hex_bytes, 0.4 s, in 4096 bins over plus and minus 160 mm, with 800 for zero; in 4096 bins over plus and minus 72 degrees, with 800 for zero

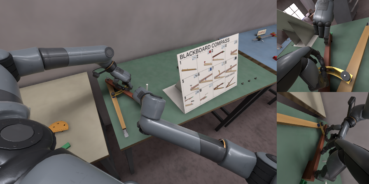R 33 521 401, 34 84 42, -69 -8 71, 35, tips 17 11 124, 27 82 125, 6 44 75, -13 40 67. L -80 536 496, 0 100 0, -99 0 15, 9, tips 19 -28 108, 25 -61 110, 6 -45 63, -14 -43 56. Base. Head 25 49. Camera 570, 0 75 66, 100 0 0

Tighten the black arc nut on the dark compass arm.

8008008008008008009ED800800800800800800800800800800800800800800800800800800D1E7F38317F680F7A77F480081A8607FE80783B800800800800800
